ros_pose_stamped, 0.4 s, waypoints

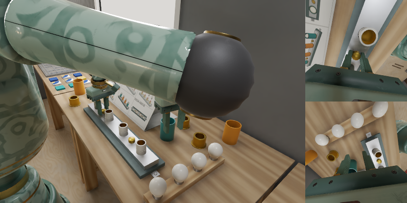R 374 -368 948, 1 -1 -100, -89 46 -1, 38. L 402 7 848, 1 0 -100, -99 10 -1, 24. Base. Camera -55 -611 1298, 70 53 -48, 61 -79 2
right_pose: {position: {x: 0.3741, y: -0.3683, z: 0.9481}, orientation: {x: -0.520, y: 0.854, z: -0.006, w: 0.003}}
right_gripper: {position: 0.0379}
left_pose: {position: {x: 0.4017, y: 0.0067, z: 0.8480}, orientation: {x: -0.669, y: 0.743, z: -0.002, w: 0.002}}
left_gripper: {position: 0.0239}
base: {forward: 0.0000, left: 0.0000, turn_left: 0.000}

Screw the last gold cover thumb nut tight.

right_pose: {position: {x: 0.3745, y: -0.3683, z: 0.9474}, orientation: {x: -0.524, y: 0.852, z: -0.005, w: 0.000}}
left_pose: {position: {x: 0.4023, y: 0.0067, z: 0.8482}, orientation: {x: -0.671, y: 0.741, z: -0.002, w: 0.002}}
left_gripper: {position: 0.0389}
